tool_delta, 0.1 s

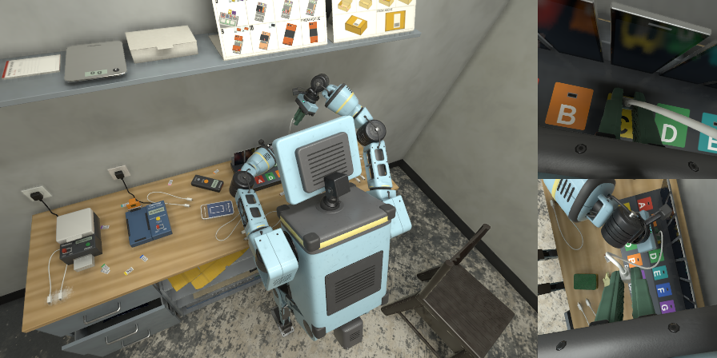R 181 826 1006, -39 90 -18, -40 1 92, 10. L 42 1166 1054, -21 85 48, 91 -1 41, 13. Base. Camera 2036, 5 78 62, 100 -6 0

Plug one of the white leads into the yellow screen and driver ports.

R500500500500500500490 L497499506500500500487 B500500500
